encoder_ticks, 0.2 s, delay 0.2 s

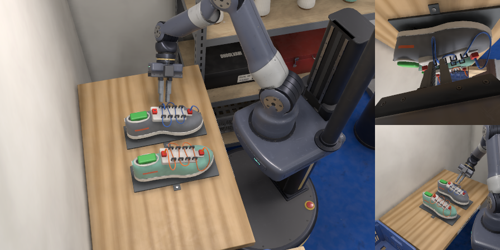R joints 60 40 95 42 77 16, 360 -233 134, 40 62 -67, -92 27 -30, 12. Torso joints 540. Base. Camera 706 562 1239, -27 -49 -83, -88 48 0
2735,2502,3130,2529,2919,2234,12,540,0,0,2048

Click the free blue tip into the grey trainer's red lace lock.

2729,2516,3132,2534,2903,2226,12,540,0,0,2048
